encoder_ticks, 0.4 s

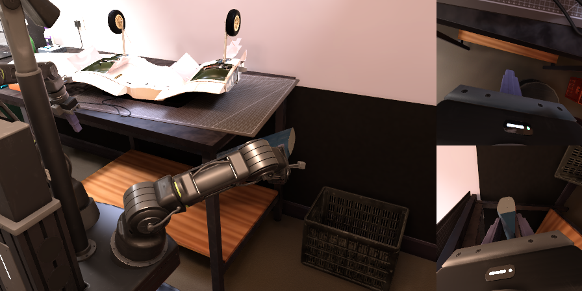R joints 40 56 27 87 120 29 -109, 781 -269 458, 92 31 -22, -9 -38 -92, 40. L joints 9 -26 -15 123 -21 59 -18, 346 411 614, 28 2 -96, 3 -100 -1, 0. Torso joints 315. Camera -498 -796 1249, 73 48 -48, 53 -85 -5
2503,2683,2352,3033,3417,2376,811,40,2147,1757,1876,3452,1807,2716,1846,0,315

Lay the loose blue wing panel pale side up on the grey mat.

2490,2565,2347,3021,3102,2256,1028,30,2130,1739,1925,3399,1825,2756,1883,0,314
